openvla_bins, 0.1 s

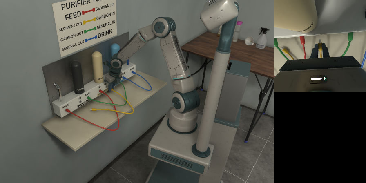R -168 -21 1584, -23 70 67, 62 -42 66, 13. Base. Camera 928, 1 -83 -55

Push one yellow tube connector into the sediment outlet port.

128 128 129 128 128 128 0 128 128 128
